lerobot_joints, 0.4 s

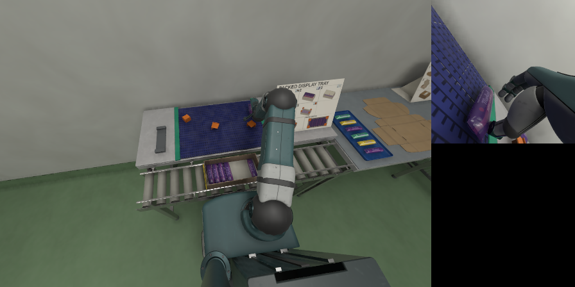R joints 17 60 87 -35 -19, 771 -211 894, 45 -34 -82, 88 1 48, 50, tips 15 14 124, 21 79 126, 4 79 125. Torso joints 670. Base. Head -7 56. Camera 11 164 1610, 56 -7 -83, -12 -99 0
{"j1.pos": 16.8, "j2.pos": 59.8, "j3.pos": 87.0, "j4.pos": -35.0, "j5.pos": -19.4, "grip.pos": 52, "thumb_x.pos": 14.6, "thumb_y.pos": 13.9, "thumb_z.pos": 124.3, "index_x.pos": 21.3, "index_y.pos": 79.2, "index_z.pos": 125.7, "middle_x.pos": 3.9, "middle_y.pos": 79.4, "middle_z.pos": 125.2, "t1.pos": 670.4, "forward.pos": 0.0, "left.pos": 0.0, "turn_left.pos": 0.0, "pan.pos": -6.9, "tilt.pos": 55.9}

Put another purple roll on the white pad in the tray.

{"j1.pos": 13.0, "j2.pos": 59.1, "j3.pos": 83.5, "j4.pos": -22.9, "j5.pos": -19.6, "grip.pos": 53, "thumb_x.pos": 14.7, "thumb_y.pos": 13.9, "thumb_z.pos": 124.3, "index_x.pos": 21.3, "index_y.pos": 79.2, "index_z.pos": 125.7, "middle_x.pos": 3.9, "middle_y.pos": 80.2, "middle_z.pos": 125.2, "t1.pos": 670.4, "forward.pos": 0.0, "left.pos": 0.0, "turn_left.pos": 0.0, "pan.pos": -6.9, "tilt.pos": 55.9}
